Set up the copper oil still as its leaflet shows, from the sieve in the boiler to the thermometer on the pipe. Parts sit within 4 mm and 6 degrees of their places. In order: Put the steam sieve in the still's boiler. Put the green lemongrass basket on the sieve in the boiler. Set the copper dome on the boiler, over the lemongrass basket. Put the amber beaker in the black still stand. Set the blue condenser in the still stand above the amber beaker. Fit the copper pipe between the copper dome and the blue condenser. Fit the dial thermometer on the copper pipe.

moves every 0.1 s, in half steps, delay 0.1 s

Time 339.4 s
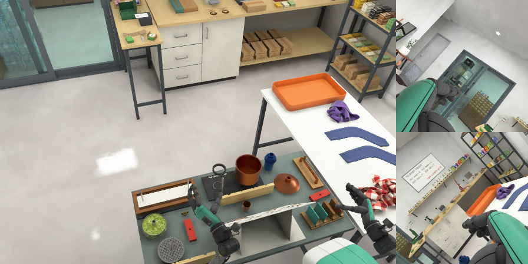C545 R655773431423509564563491577096t515488623i521606624m504606625r487607622l472604602e742823368 L515761428509498600594533492096t515512623i521394624m504394625r487393622l472396602e506850362

hold
R499494498 L499494498
R499482496e498486494 L498484494e508492512
R500468494502500499500e498472486 L498470492502500499500e516484518
R499454492e498456475 L499454490e520472517
R500450494e496450476 L499450492e519460513
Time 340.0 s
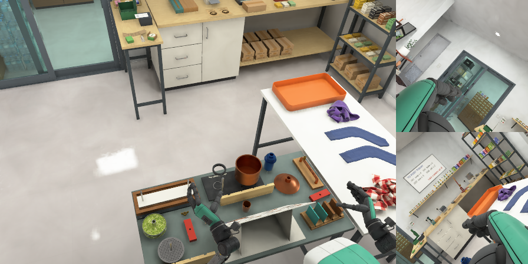C545 R655768430423509564563490577096t515488623i521606624m504606625r487607622l472604602e741821368 L514757428509497600594533493096t515512623i521394624m504394625r487393622l472396602e507848364

R499438496e494442481 L499440496e515450514
R499444498500500500500e494446481 L500444500500500500500e516452512
R500450500e495450478 L500450500e517458507
R501456502e497454478 L500456500e520462502
R500456500e497452478 L500456500e520462502
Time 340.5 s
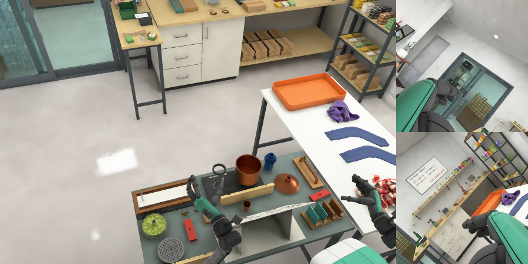C545 R655754429423508564563490577096t515488623i521606624m504606625r487607622l472604602e740807363 L515743426509496600594533493096t515512623i521394624m504394625r487393622l472396602e511836367

R500456500e498452480 L498456501e520462504
R500456500e496454482 L498456501e521462506
R501458502e496456482 L501458502e522464503
R500456500e494454483 L501456502e523460505
R500456500e495456485 L500456500e523462505
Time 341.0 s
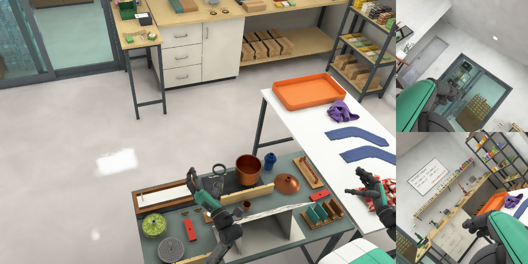C545 R655742430423508563563490577096t515488623i521606624m504606625r487607622l472604602e739793357 L515731427509497600594533492096t515512623i521394624m504394625r487393622l472396602e517825368

R501460502e495458485 L500458500e525462507
R501460504e495458485 L501460502e527464506
R501462502e495458485 L499460504e530464507
R501460502e494458487 L501460504e533464510
R501464502498500501500e494460489 L501462502498498501500e538466513
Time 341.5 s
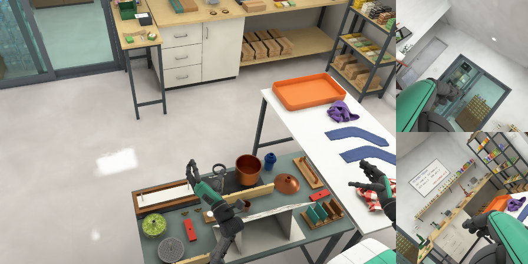C545 R655732430423509564563490577096t515488623i521606624m504606625r487607622l472604602e738783353 L515720427509497600594532492096t515512623i521394624m504394625r487393622l472396602e524815370

R501468504e494464487 L501468502e543470509
R501480504e496474487 L499480504e547482508
R501494504e498490492 Le539494511
R501502502
hold
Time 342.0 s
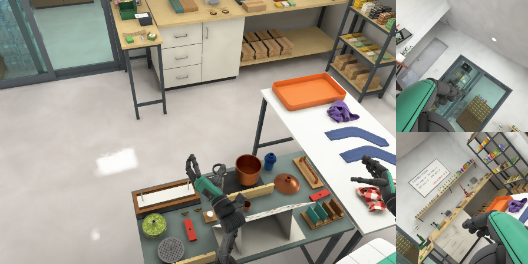C545 R655728431423509563563491577096t515488623i521606624m504606625r487607622l472604602e737777351 L515716428509498600594533493096t515512623i521394624m504394625r487393622l472396602e533811372

hold
hold
hold
B500501500
B499503499
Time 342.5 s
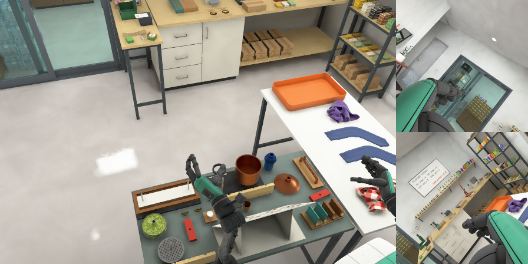C545 R655728431423509563563491577096t515488623i521606624m504606625r487607622l472604602e737778351 L515716428509498600594533493096t515512623i521394624m504394625r487393622l472396602e533812373

B497506499
B495510498
B494514498
B493518497
B491521496
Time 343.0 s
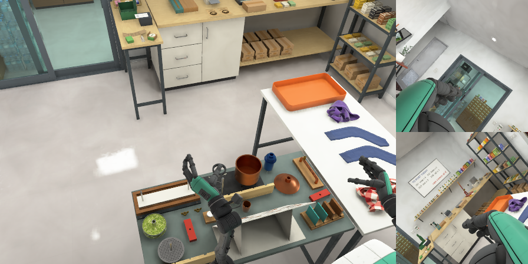C545 R652728429423509564563491577096t515488623i521606624m504606625r487607622l472604602e733778350 L511716428509497600594533492096t515512623i521394624m504394625r487393622l472396602e530812372

B490524495
B489528494
B488531494
B486534494
B484536494
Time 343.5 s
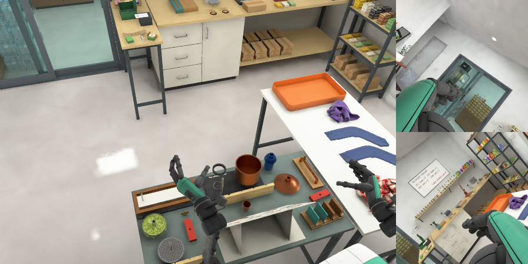C545 R640728426425509565565491576096t515488623i521606624m504606625r487607622l472604602e721778345 L499716426511498599594533490096t515512623i521394624m504394625r487393622l472396602e517812371

B483540493
B483542492
B482545491
B481547491
B480549491
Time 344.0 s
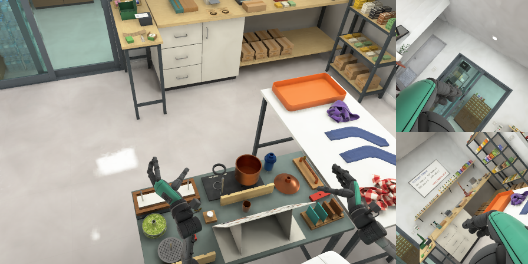C545 R621728420426509567567491574096t515488623i521606624m504606625r487607622l472604602e701778337 L480716424514498599594533488096t515512623i521394624m504394625r487393622l472396602e498811368

B479550491
B479552490
B478553490
B478555490
B477555490
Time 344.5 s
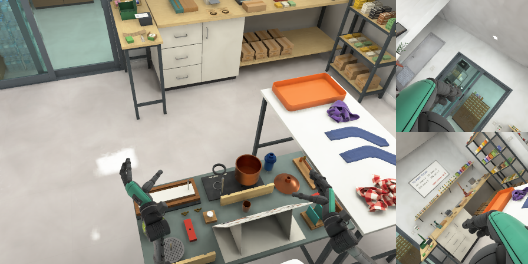C545 R595728413429509570569491572096t515488623i521606624m504606625r487607622l472604602e669778326 L455716422517498598593533484096t515512623i521394624m504394625r487393622l472396602e468811366

B477557489
B477557489
B477557489
B477556490
B477556490
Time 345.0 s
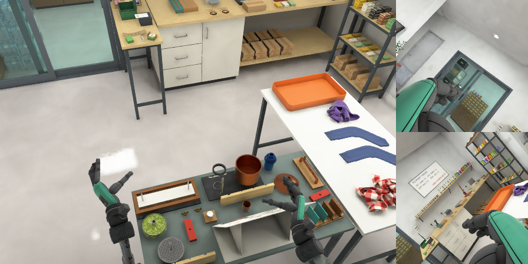C545 R569728407432509572572491569096t515488623i521606624m504606625r487607622l472604602e640778317 L429716421521498598593533481096t515512623i521394624m504394625r487393622l472396602e441811364

B477556490
B478555489
B478554489
B479557485
R492494467502500499500 B475557492
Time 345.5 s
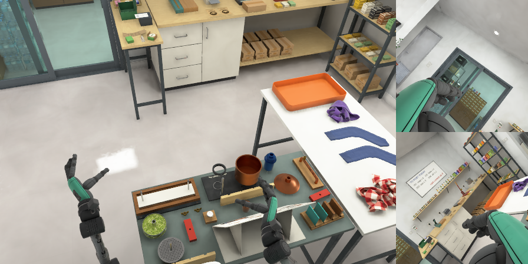C545 R553729407435509576575493565096t515488623i521606624m504606625r487607622l472604602e619777311 L414716428526499597591534476096t515512623i521394624m504394625r487393622l472396602e420811365

B472554499
B475553491
B481549490
B485543491
R522512516 L525500513 B487537491
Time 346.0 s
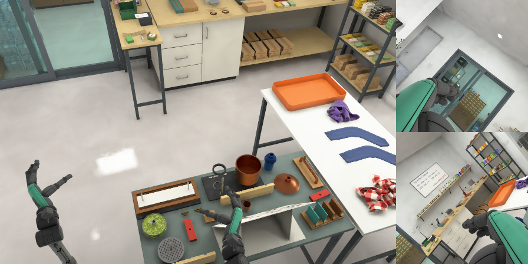C545 R520727398436510577576490564096t515488623i521606624m504606625r487607622l472604602e587776311 L381717421527497596592532476096t515512623i521394624m504394625r487393622l472396602e393814361

B487534492
B486533493
L479506498 B486532494
L487510511497502499500 B487530495
B489526495
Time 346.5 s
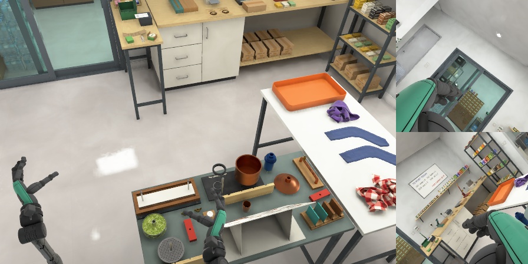C545 R506727395438509578578491562096t515488623i521606624m504606625r487607622l472604602e569776308 L368716422529497596591533473096t515512623i521394624m504394625r487393622l472396602e377814363

B491522496
B492519496
B494516497
B495512498
R492504507 B496508499
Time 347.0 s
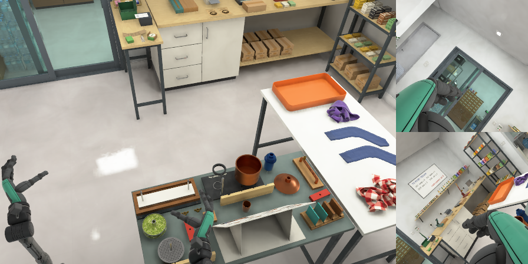C545 R498727394439509579579491561096t515488623i521606624m504606625r487607622l472604602e557777306 L360716423531497595590533472096t515512623i521394624m504394625r487393622l472396602e366814363

B498505499
hold
R494502502 L496502501 B501503498
B501506496
B501511492
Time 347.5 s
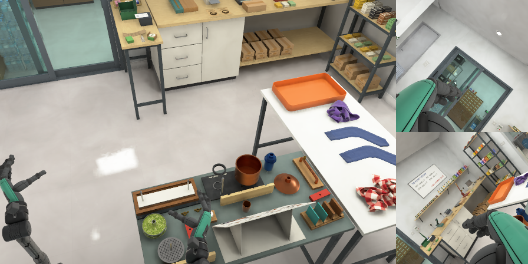C545 R497728395440509579579491561096t515488623i521606624m504606625r487607622l472604602e555777306 L359715424531498595590533471096t515512623i521394624m504394625r487393622l472396602e363814364

B501515489
B502520486
B503524484
B504527481
B504530479
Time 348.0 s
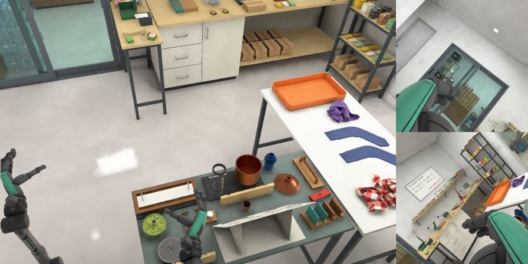C545 R493728396444509582582491557096t515488623i521606624m504606625r487607622l472604602e546777305 L357715433536498593588533467096t515512623i521394624m504394625r487393622l472396602e358814373

B505534476
B505538473
B504544470
B501550466
B502553465
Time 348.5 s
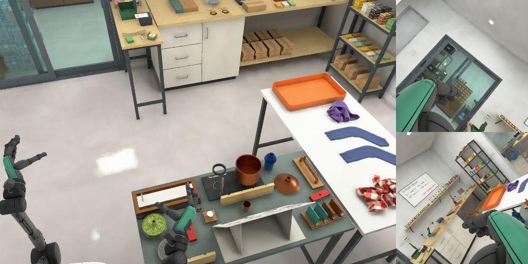C545 R482726402452510587587490549096t515488623i521606624m504606625r487607622l472604602e532778300 L351716451545497589585531458096t515512623i521394624m504394625r487393622l472396602e351813390

R528512495 L530500495 B506553464
B510552463
R521508502 B513554460
L513488481 B513558458
B512561456
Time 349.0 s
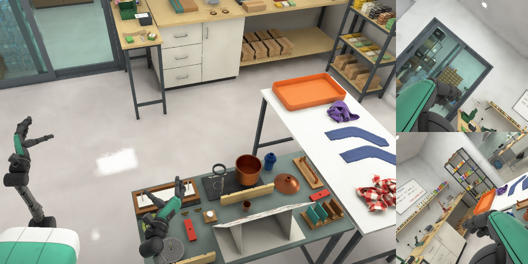C545 R473729415464512592592491537096t515488623i521606624m504606625r487607622l472604602e509778291 L351720481556499583579531446096t515512623i521394624m504394625r487393622l472396602e342811418

B510563454
B510566453
R511506503 B511570451
B512573450
R511502494 B513575448
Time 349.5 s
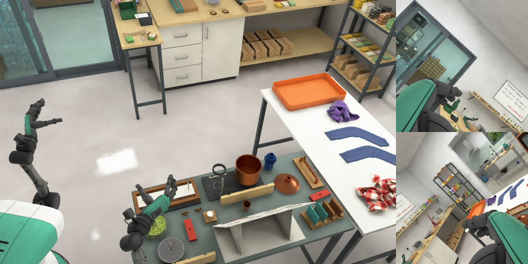C545 R468728417478510597597491523096t515488623i521606624m504606625r487607622l472604602e486777292 L356716501568498573570532436096t515512623i521394624m504394625r487393622l472396602e338810443

R517502480 B512576447
B512576446
R514502485503502503500 B512577445
B513579445
R532506509 B511580444
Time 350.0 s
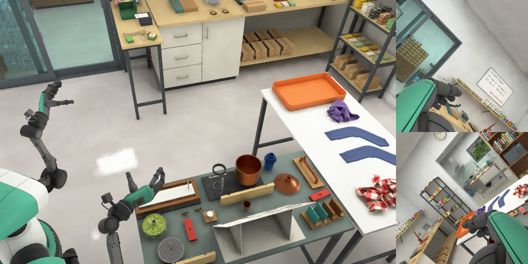C545 R456726425497508600599490504096t515488623i521606624m504606625r487607622l472604602e455777303 L360714529581496559557532425096t515512623i521394624m504394625r487393622l472396602e337810479

R560530531 B514581444
R550526530497500505500 L557518532 B517579443
R487494519499498498500 L493500517 B520581447
R443478531 B514582444
R451480524 B510583443
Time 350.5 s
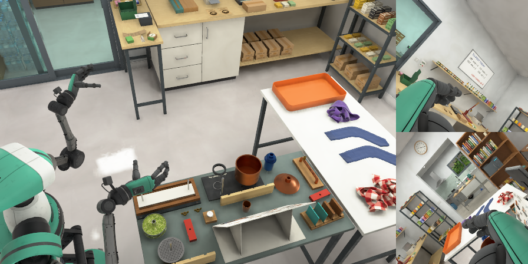C545 R459729441517509598598493484096t515488623i521606624m504606625r487607622l472604602e430778329 L387716562591499542540533415096t515512623i521394624m504394625r487393622l472396602e344811516

R491496505 B510581443
R520510489501500502500 L522500489 B512578442
B513576443
B514576445
B513576446
